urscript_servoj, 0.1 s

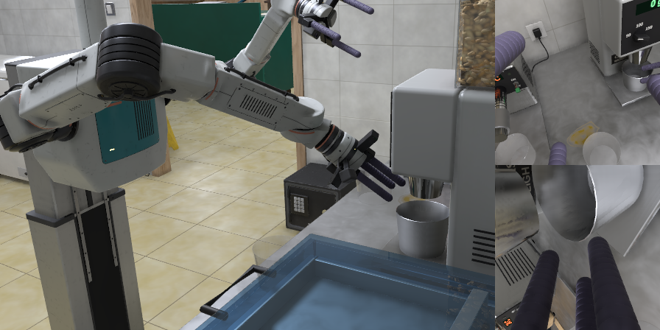R joints 114 5 58 91 46 43 -53, 714 176 138, 67 38 -65, -16 -78 -61, 31. L joints 140 111 81 132 72 70 -6, 511 430 418, 91 -25 -33, -26 -97 4, 116. Torso joints 731. Camera 1138 -919 620, -55 76 -34, 82 57 -7
servoj([1.9957, 0.0822, 1.0055, 1.5892, 0.8077, 0.7557, -0.9328]) # right
rq_move(187) # right
servoj([2.4484, 1.9369, 1.4058, 2.3006, 1.2588, 1.2169, -0.1094]) # left
rq_move(0) # left
set_torso([0.731])

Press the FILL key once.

servoj([2.0918, 0.1549, 1.0291, 1.6987, 0.8718, 0.7874, -0.9749]) # right
rq_move(202) # right
servoj([2.4475, 1.9371, 1.4048, 2.3004, 1.2577, 1.2162, -0.1093]) # left
